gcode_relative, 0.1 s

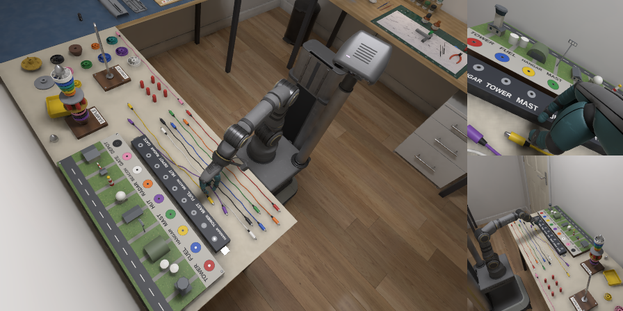R 489 106 72, 6 26 -97, 98 -21 0, 5, tips 13 27 104, 13 53 105, 5 36 61. Base. Camera 805 411 987, -43 -33 -84, -75 65 13

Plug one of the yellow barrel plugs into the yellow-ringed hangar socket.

G91 G1 X-0.3 Y0.3 Z0.3 A0.0 B0.0 C0.0 S8.7
